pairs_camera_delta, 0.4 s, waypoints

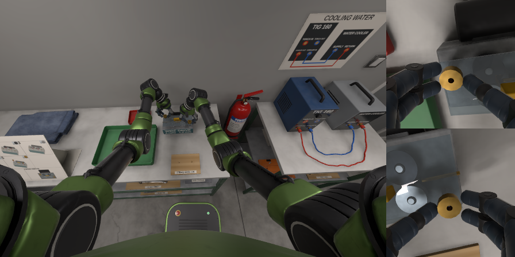R -22 -47 929, 10 54 84, 99 -2 -11, 25, tips 0 -23 144, 12 20 146, -12 19 145. L -189 -90 954, -10 52 85, 97 24 -3, 23, tips 0 22 144, 12 -18 146, -12 -18 145. Base. Head 0 57. Camera 1720, 0 -54 -84

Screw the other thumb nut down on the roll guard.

R: position x=+0 y=+0 z=+0 rotation rx=-0.4 ry=-32.0 rz=-48.5 grip=-1 thumb thumb_x=+0 thumb_y=+1 thumb_z=+0 index index_x=+0 index_y=+0 index_z=+0 middle middle_x=+0 middle_y=+0 middle_z=+0 | L: position x=+0 y=+1 z=+0 rotation rx=+0.5 ry=-31.3 rz=-49.1 grip=-1 thumb thumb_x=+0 thumb_y=+0 thumb_z=+0 index index_x=+0 index_y=+0 index_z=+0 middle middle_x=+0 middle_y=+0 middle_z=+1 | base forward=+0 left=+0 turn_left=+0.0 | head pan=-0.1 tilt=-0.1
